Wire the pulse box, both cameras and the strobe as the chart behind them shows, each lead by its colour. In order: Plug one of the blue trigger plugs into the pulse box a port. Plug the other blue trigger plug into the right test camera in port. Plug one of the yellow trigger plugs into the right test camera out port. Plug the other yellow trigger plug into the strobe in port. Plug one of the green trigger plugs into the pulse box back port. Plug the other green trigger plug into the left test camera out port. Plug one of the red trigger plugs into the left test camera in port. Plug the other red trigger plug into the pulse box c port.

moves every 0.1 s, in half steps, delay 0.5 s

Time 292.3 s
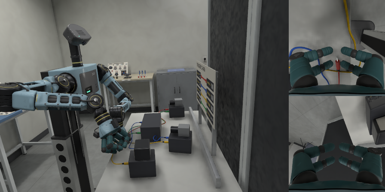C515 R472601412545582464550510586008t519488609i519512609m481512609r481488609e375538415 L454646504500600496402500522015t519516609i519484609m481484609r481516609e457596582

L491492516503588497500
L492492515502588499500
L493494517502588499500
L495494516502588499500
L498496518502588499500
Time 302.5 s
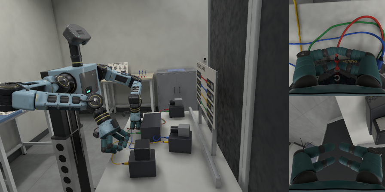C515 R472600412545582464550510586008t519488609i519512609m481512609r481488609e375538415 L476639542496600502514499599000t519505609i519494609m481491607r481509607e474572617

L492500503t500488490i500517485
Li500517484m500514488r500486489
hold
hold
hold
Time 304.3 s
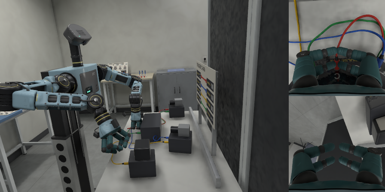C515 R472601412544582464550510586008t519488609i519512609m481512609r481488609e375537415 L477639542496600502514499599000t519508608i519493608m481490607r481510607e474572617

L549434608487544454500
L557448618494544451500
L562456621502542451500
L564460622513538456500
L565462624519534458500
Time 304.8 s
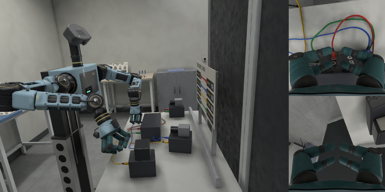C515 R472601412545582465550510586008t519488609i519512609m481512609r481488609e375538415 L478627546502600497521502598017t519517609i519484609m481483609r481517609e473567624

L566462626525530462500
L566462626531526466500
L566462628537524471500
L566462628538520475500
L568462627539518483500
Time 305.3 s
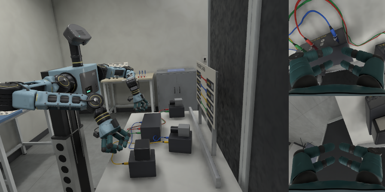C515 R472600412545582464550510586008t519488609i519512609m481512609r481488609e375538415 L491615570533594487550494586016t519517609i519484609m481484609r481516609e456555651

L566462626535514492500
L561464619529506499500
L553468609520500502500
L541476585513498500500
L530482564506498500500
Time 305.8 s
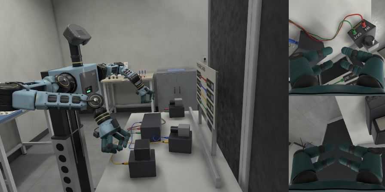C515 R472600412545582464550510586008t519488609i519512609m481512609r481488609e375538415 L506607598553585498562463569016t519517609i519484609m481484609r481516609e437546662

L517490537
hold
hold
hold
L497498499
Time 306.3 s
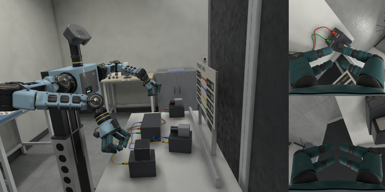C515 R472600412545582464550510586008t519488609i519512609m481512609r481488609e375538415 L519600622555582511564449557016t519517609i519484609m481484609r481516609e430543664

Rt500494500i500506500m500506500r500494500 Lt500506500i500494500m500494500r500506500
Rt500484502i500515502m500515502r500485502 Lt500515506i500484506m500484506r500516506
Rt500475511i500524510m500524510r500476510 Lt500520511i500481510m500480510r500520510
Li500483510m500483510
Ri500514508m500514508r500486508 Lm500490506r500510506
hold
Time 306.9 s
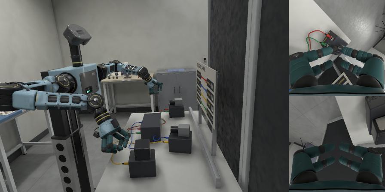C515 R472600412544582464550510586008t519488609i519512609m481512609r481488609e375538415 L522599627556582513564448557017t519517609i519484609m481484609r481517609e430543664

Ri500503501 Lt500501500r500502501
hold
hold
hold
hold
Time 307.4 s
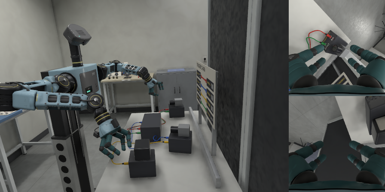C515 R472600412544582464550510586057t519463620i519536619m481536619r481464619e375538415 L522599627556582513564448557058t519537620i519463620m481463620r481537620e430543664

hold
hold
hold
hold
hold
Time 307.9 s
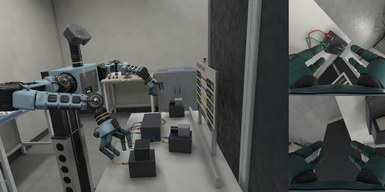C515 R472600412544582464550510586059t519462620i519538620m481538620r481462620e375538415 L522599627556582513564448557059t519538620i519462620m481462620r481538620e430543664

hold
hold
hold
hold
hold
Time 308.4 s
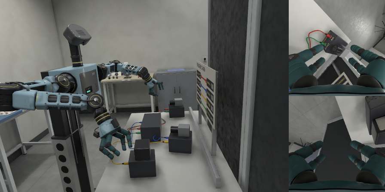C515 R472600412544582464550510586059t519462620i519538620m481538620r481462620e375538415 L522599627556582513564448557059t519538620i519462620m481462620r481538620e430543664

done
